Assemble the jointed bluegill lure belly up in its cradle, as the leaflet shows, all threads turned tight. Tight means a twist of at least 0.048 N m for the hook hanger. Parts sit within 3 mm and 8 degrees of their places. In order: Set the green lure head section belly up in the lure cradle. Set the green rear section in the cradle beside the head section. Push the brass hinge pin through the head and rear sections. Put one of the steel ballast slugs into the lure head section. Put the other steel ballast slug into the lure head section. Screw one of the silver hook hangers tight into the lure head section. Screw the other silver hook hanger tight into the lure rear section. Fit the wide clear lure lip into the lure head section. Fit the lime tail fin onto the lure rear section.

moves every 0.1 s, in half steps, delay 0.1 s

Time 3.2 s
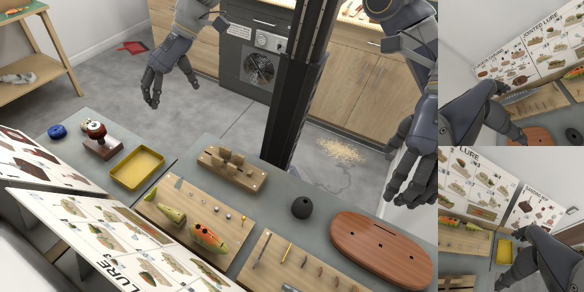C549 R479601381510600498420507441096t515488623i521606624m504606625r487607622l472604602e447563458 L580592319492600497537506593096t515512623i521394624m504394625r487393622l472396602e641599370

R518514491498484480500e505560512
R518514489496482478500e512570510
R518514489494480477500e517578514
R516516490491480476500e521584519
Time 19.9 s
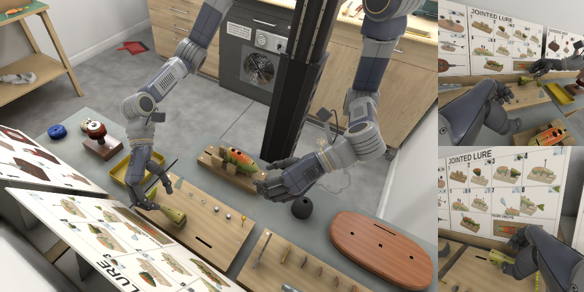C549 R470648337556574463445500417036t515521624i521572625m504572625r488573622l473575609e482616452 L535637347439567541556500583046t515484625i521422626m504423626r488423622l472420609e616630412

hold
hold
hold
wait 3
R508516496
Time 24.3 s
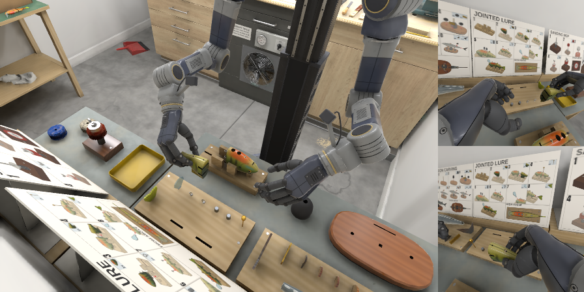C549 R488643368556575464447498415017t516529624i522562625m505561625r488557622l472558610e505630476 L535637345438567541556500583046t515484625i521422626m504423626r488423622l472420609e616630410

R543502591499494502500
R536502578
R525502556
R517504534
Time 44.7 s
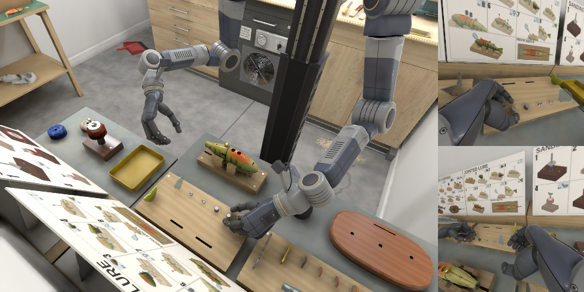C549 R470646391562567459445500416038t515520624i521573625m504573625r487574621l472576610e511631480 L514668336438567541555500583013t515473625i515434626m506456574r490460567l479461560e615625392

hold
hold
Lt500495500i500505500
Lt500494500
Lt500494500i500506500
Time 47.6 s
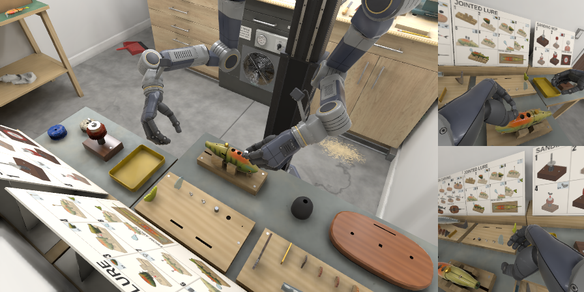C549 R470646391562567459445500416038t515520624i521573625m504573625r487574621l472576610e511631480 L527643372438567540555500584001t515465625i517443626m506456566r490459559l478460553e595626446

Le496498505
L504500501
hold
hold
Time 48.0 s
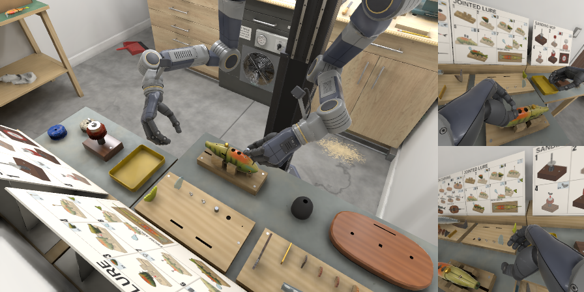C549 R470646391562567459445500416038t515520624i521573625m504573625r487574621l472576610e511631480 L527643374438567541555500583001t515465625i517443626m506456566r490459559l478460553e595626447

L501498503
hold
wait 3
Lt502492498i500508498r500499499
L502500501
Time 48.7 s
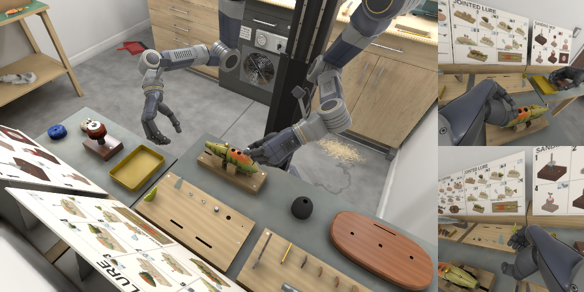C549 R470646391562567459445500416038t515520624i521573625m504573625r487574621l472576610e511631480 L527643374438567541555500583001t515465625i516442626m506456566r490459559l478460553e595626447

L503500499
hold
hold
hold
L498498506497500495500
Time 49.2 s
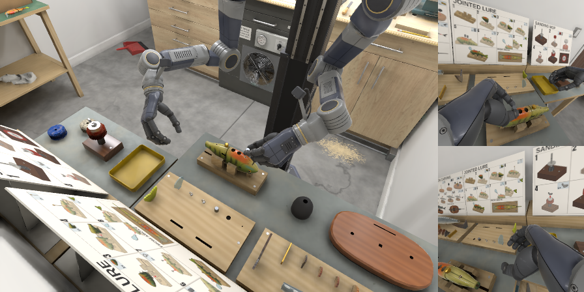C549 R470646391562567459445500416038t515520624i521573625m504573625r487574621l472576610e511631480 L527643373438567541555500583001t516465625i516442626m506456566r490458559l478460553e595626446

L493498508493500489500
L488498511486500483500
L484500512484500476500
L481498513483500474500
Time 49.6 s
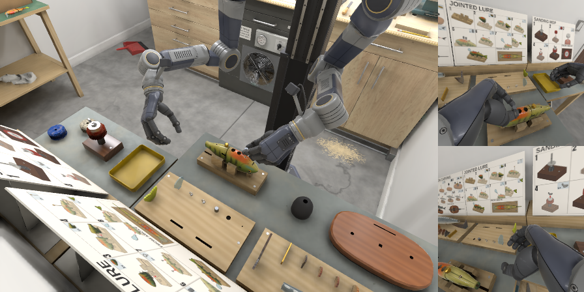C549 R470646391562567459445500416038t515520624i521573625m504573625r487574621l472576610e511631480 L526643374444574537555500583001t516465625i516442626m506456566r490458559l478460553e596626447

L483498514483500474500
L484498512484498476500
L486498510485498481500e507506485
L489502507490500486500t499492497e500504492
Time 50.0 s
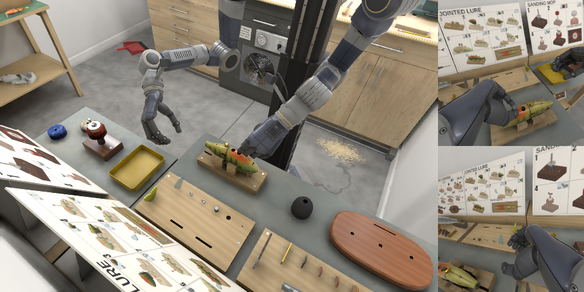C549 R470646391562567459445500416038t515520624i521573625m504573625r487574621l472576610e511631480 L522644377460587527555500583001t516465625i516442626m506456566r490458559l478460553e600627444

L494506506494500492500e500502494
L498508506e502500501
L501508504e501498504
L501506503e499498502
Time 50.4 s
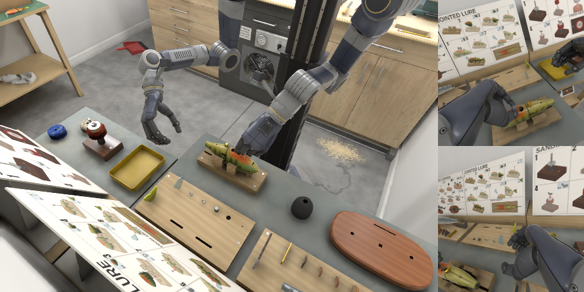C549 R470646391562567459445500416038t515520624i521573625m504573625r487574621l472576610e511631480 L521645378466591522555500584001t515465625i516442626m506456566r490458559l478460553e600628443

L499504502
L499502504503500503500
L501500503506500508500
L504500499510502516500
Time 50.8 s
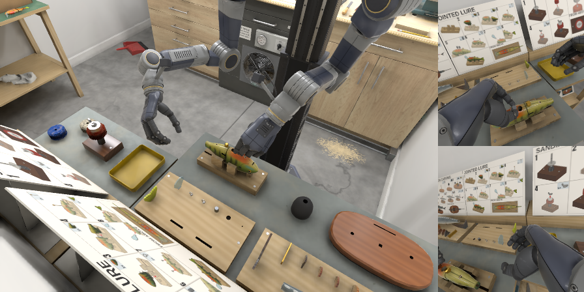C549 R470646391562567459445500416038t515520624i521573625m504573625r487574621l472576610e511631480 L520646378465591523555500584001t515465625i516442626m506456566r490458559l478460553e600628444

L507502498514502523500
L509504497517500526500
L511506497518498529500
L510506495517500526500
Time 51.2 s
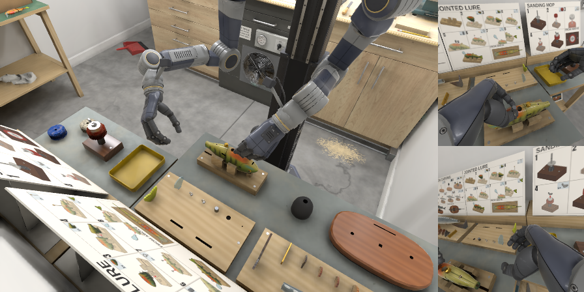C549 R470646391562567459445500416038t515520624i521573625m504573625r487574621l472576610e511631480 L521647378452582532555500583001t515465624i516442626m506456566r490458559l478460553e599627447

L509508497514500523500
L509508497512500516500
L507506498507500511500
L504506499
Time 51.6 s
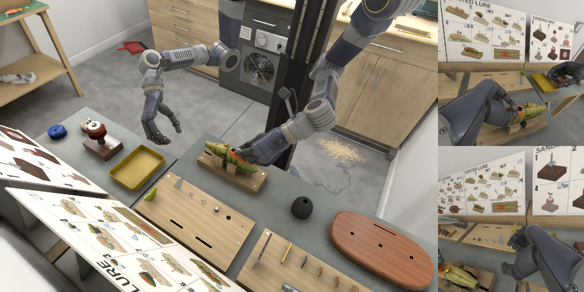C549 R470646391562567459445500416038t515520624i521573625m504573625r487574621l472576610e511631480 L522648377439569540555500583001t515465624i516442626m506456566r490458559l478460553e597626448

L501506503
hold
hold
hold
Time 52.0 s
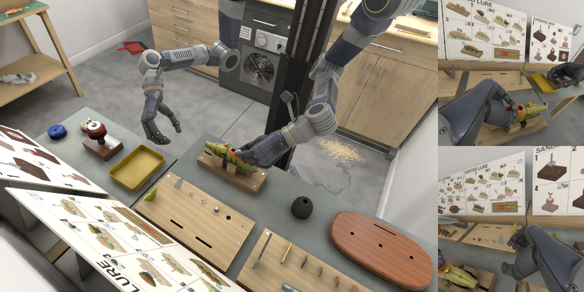C549 R470646391562567459445500416038t515520624i521573625m504573625r487574621l472576610e511631480 L522649377438567541555500583001t515465624i516442626m506456566r490458559l478460553e597626449

Lt501496499i501504498
Lt501500500i500501500
L502498501t500502500i500498500
L503494499t500503500i500497500
L505476497t500504500i500496500
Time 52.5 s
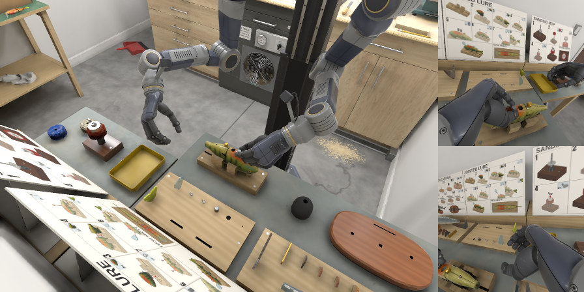C549 R470646391562567459445500416038t515520624i521573625m504573625r487574621l472576610e511631480 L522649377438567541555500583003t515466625i516441627m506456566r490458559l478460553e597626449

L507460490499500497500t500507500i499491500m500500502r500500502l500500502
L497466468494500492500t500505500i499493500r500500503l500501504
L487482446490500486500i499496499m500500502r500500504
L482498436489500482500m500500502r499500503l501501504
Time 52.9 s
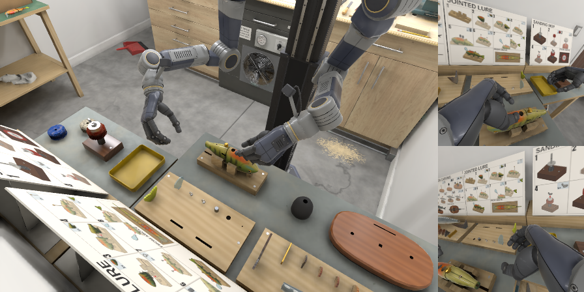C549 R470646391562567459445500416038t515520624i521573625m504573625r487574621l472576610e511631480 L522643373440570539555500583012t515472625i515434626m506456568r490459560l478460555e601628442

L480514431492500485500m500500502l501500502
L473526425494500492500m500500502r500500502
L465540424499500502500m500500502r500500502l500500501
L462556427507500513500m500500502
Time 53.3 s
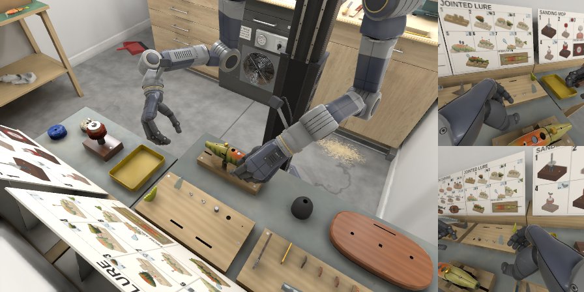C549 R470646391562567459445500416038t515520624i521573625m504573625r487574621l472576610e511631480 L517646358449578535556499583013t515473625i515433626m507456570r490459563l479461558e617630409

L468560436509498518500m500500502r500501501
L475554444509496518500m500500502r500501501
L483540461506498514500m500500502
L489526476503498509500
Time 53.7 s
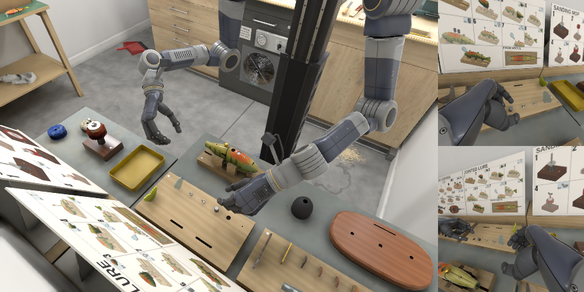C549 R470646391562567459445500416038t515520624i521573625m504573625r487574621l472576610e511631480 L509658344442571540556499583013t515473625i515433626m507456572r490459565l478461559e616625393

L495514488503498505500m499500502
hold
hold
hold
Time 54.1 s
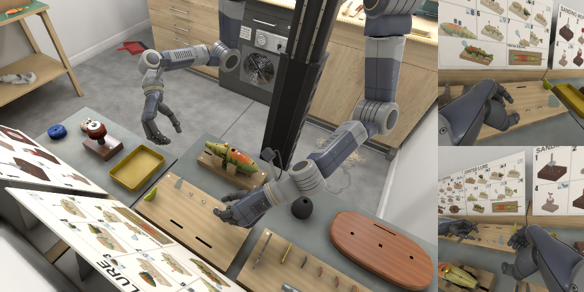C549 R470646391562567459445500416038t515520624i521573625m504573625r487574621l472576610e512631480 L508661340438567541555500583013t515473625i515433626m506457574r490460566l478461559e615624390

hold
hold
hold
L494518505
L489536507
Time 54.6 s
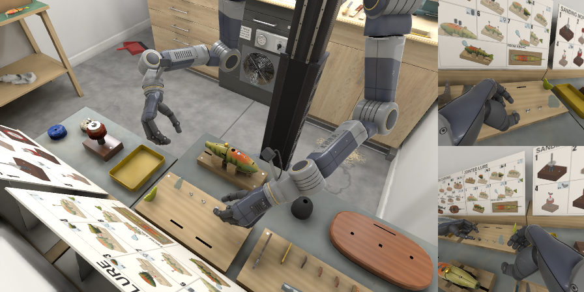C549 R470646391562567459445500416038t515520624i521573625m504573625r487574621l472576610e511631480 L507662340438567541555500583013t515473625i515433626m506457575r490460566l478461559e615624390

L491536508
L494526505
L499512504
L501502503
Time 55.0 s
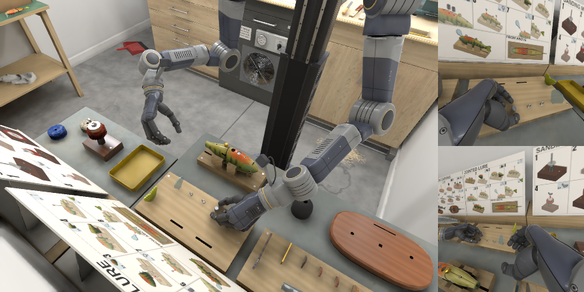C549 R470646391562567459445500416038t515520624i521573625m504573625r487574621l472576610e511631480 L505669341438567541555500583013t515473625i515433626m506457575r490460566l478461559e612624390

hold
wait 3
L499498502
hold
hold
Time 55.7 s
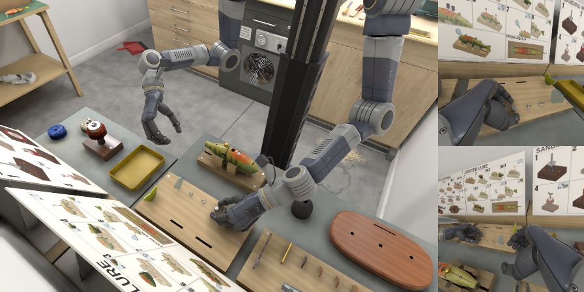C549 R470646391562567459445500416038t515520624i521573625m504573625r487574621l472576610e511631480 L505669341438567541555500583013t515473625i515433626m506457575r490460566l478461559e612624390

hold
Lt500494500i501506500
hold
Lt500494500i501506500
Lt500495500i500506500
Lt500495500i500506500
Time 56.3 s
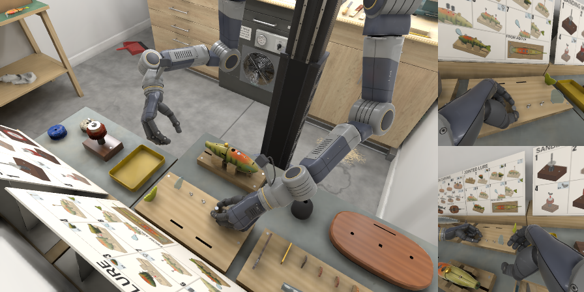C549 R470646391562567459445500416038t515520624i521573625m504573625r487574621l472576610e511631480 L505669341438567541555500583005t515468625i516439626m506457575r490460566l478461559e612624390

Lt500495500i501506500
Lt500497499i501503499m500500499
L501498503t500493497i501507497m500500497r500500498l501500498
Lr500500497
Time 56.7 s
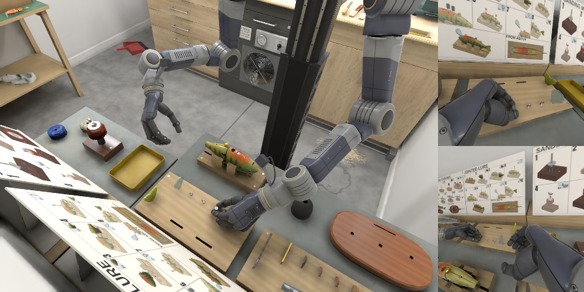C549 R470646391562567459445500416038t515520624i521573625m504573625r487574621l472576610e511631480 L505669341438567541555500583001t515465625i516442626m506456575r490460566l478461559e612624390

Lt501491498i501508498m501500497l501500497
Lt501492498m501500497r500500497
Lm500500497r500500497l500500498
hold
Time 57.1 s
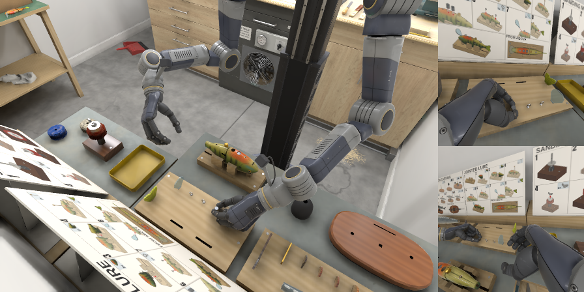C549 R470646391562567459445500416038t515520624i521573625m504573625r487574621l472576610e511631480 L505669341438567541555500583000t515465625i516442626m507456571r490460562l479461556e612624390

L502486501m500500497r500499498l500499498
L501462503
L510442516
L523434541
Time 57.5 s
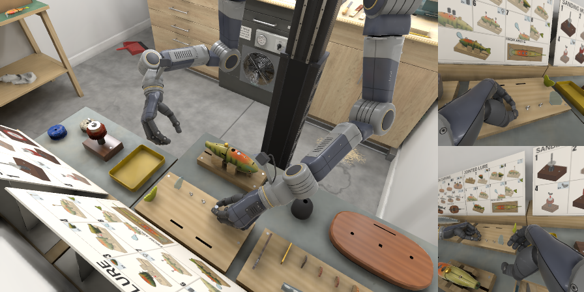C549 R470646391562567459445500416038t515520624i521573625m504573625r487574621l472576610e511631480 L505665341438567541555500583000t515465625i516442626m506456568r490459560l479460554e613624390

L535434561e524522566
L541436576
L544442583
L543448584
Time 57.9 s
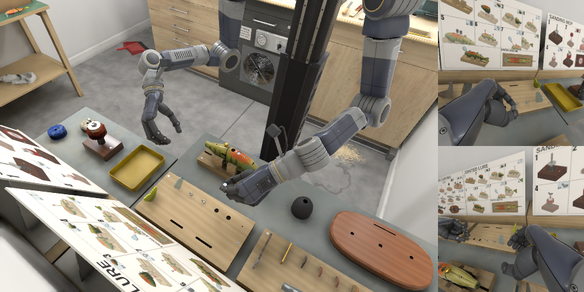C549 R470646391562567459445500416038t515520624i521573625m504573625r487574621l472576610e511631480 L512651353438567540555500584000t515465625i516442626m507456567r490459560l479460554e617629405

L540458581
L535478576500502500500
L527494567
L520502550
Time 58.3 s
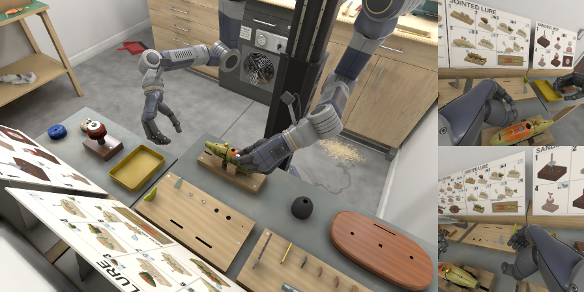C549 R470646391562567459445500416038t515520624i521573625m504573625r487574621l472576610e511631480 L521643369437567540554501584000t515465625i516442626m507456567r490459560l479460554e602630437

L512504529
L507502513
hold
hold
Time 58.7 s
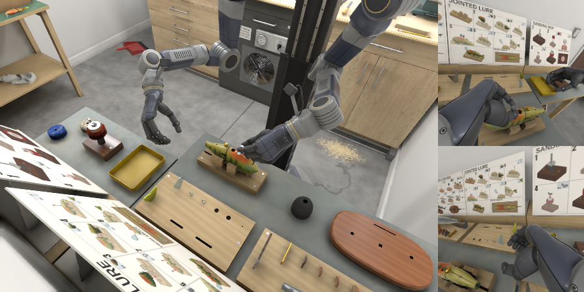C549 R470646391562567459445500416038t515520624i521573625m504573625r487574621l472576610e511631480 L523643376438567540555500584000t515465625i516442626m507456567r490459560l479460554e596626448

hold
hold
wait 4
L504500501t502493498m500500499r500499499l500499499
hold
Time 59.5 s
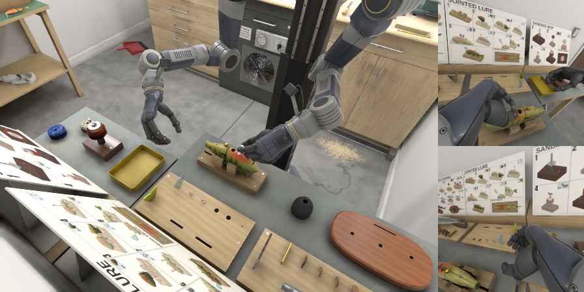C549 R470646391562567459445500416038t515520624i521573625m504573625r487574621l472576610e511631480 L523643376438567541555500583000t515465625i516442626m507456567r490459560l479460554e596626448

L504500501
hold
L502500501
hold
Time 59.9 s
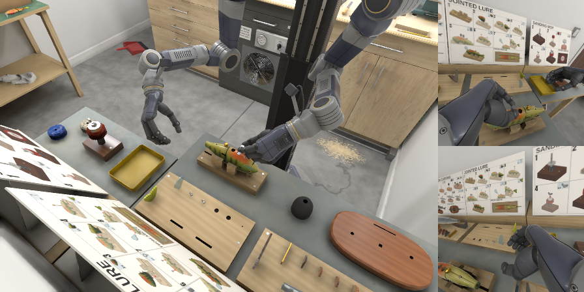C549 R470646391562567459445500416038t515520624i521573625m504573625r487574621l472576610e511631480 L524643376438567541555500583001t516465625i516443626m507456566r490458559l478459553e596626448

L497500503497500495500
L494498506493500489500
L489498509488500484500
L485498514486500477500e506502495
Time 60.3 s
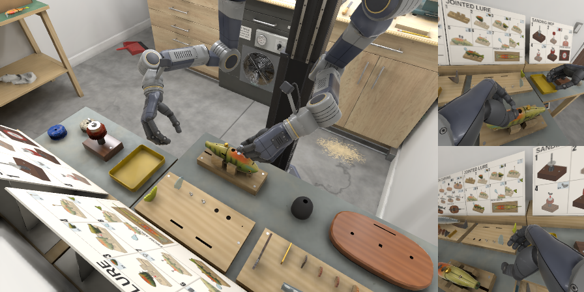C549 R470646391562567459445500416038t515520624i521573625m504573625r487574621l472576610e511631480 L522644377443573537555500583001t516465625i516443626m507456566r490458559l478459553e598626448

L483498516483500474500e507504492
L481498513481500473500e509506484
L482500511482500476500
L486500510485500481500
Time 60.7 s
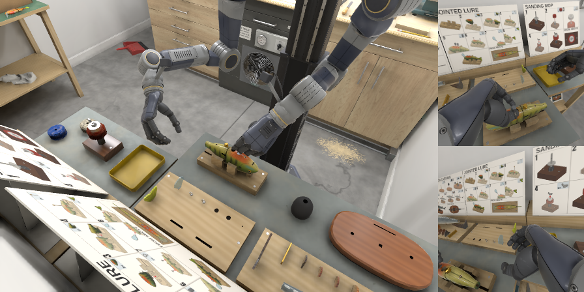C549 R470646391562567459445500416038t515520624i521573625m504573625r487574621l472576610e511631480 L519644379458586528555500583001t516465625i516443626m507456566r490458559l478459553e599627446

L491502510490500486500
L493504508494500492500
L496508505
L499510502
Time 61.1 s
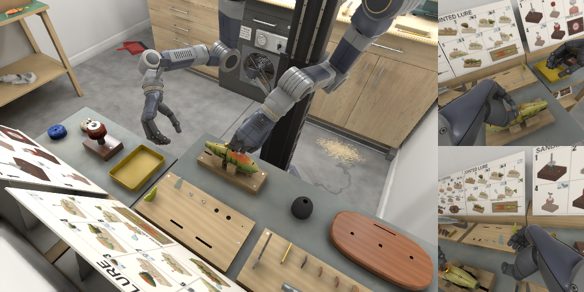C549 R470646391562567459445500416038t515520624i521573625m504573625r487574621l472576610e511631480 L516645381466591522555500583001t516465625i516443626m507456566r490458559l478459553e599628443

L501506503
L499502504
L499502502501500503500
L501500503505500506500
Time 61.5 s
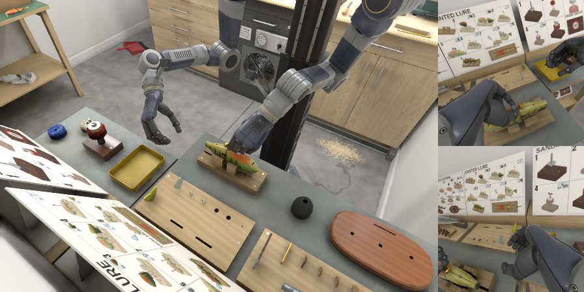C549 R470646391562567459445500416038t515520624i521573625m504573625r487574621l472576610e511631480 L516646381465591522555501583001t516465625i516443626m507456566r490458559l478459553e599628444

L504502501510500514500
L507502498516500524500
L511504497517500526500
L512504495517500526500
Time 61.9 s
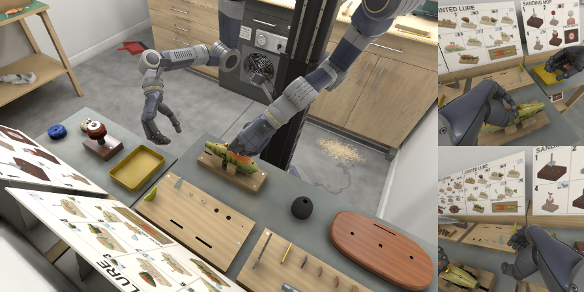C549 R470646391562567459445500416038t515520624i521573625m504573625r487574621l472576610e511631480 L516647381454584530555500583001t516465625i516443626m507456566r490458559l478459553e600627446

L510506495517500526500
L509506497516500524500
L507508498511500518500
L505508497507500511500
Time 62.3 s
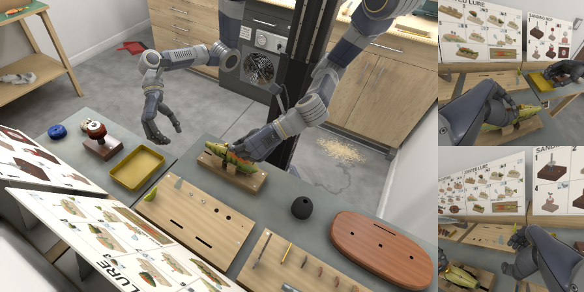C549 R470646391562567459445500416038t515520624i521573625m504573625r487574621l472576610e511631480 L517648380440570540555500583001t516465625i516443626m507456566r490458559l478459553e599626449

L504506499503500505500
L504504501
L501504503
hold
